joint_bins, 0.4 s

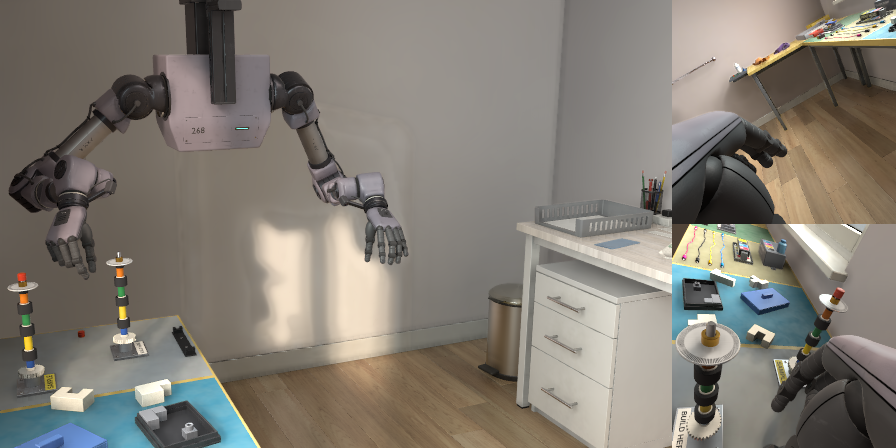R joints -12 49 128 24 -76 69, 440 -411 930, 11 24 -96, 82 -57 -5, 16, tips 14 25 124, 22 68 126, 5 44 74, -11 40 66, -27 37 59. L joints -23 28 130 21 -53 19, 402 307 861, 21 -18 -96, -97 4 -22, 96, tips 15 12 123, 26 -105 124, 5 -106 125, -16 -106 122, -40 -102 103. Torso joints 525. Base. Camera 2037 -574 1379, -88 41 -22, 42 91 0

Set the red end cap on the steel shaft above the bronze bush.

55 147 103 88 229 208 42 128 128 128 128 128 128 128 128 128 128 128 128 128 128 128 128 128 128 128 128 128 255 128 128 128 128 128 128 128 128 128 128 128 128 128 128 128 128 128 128 128
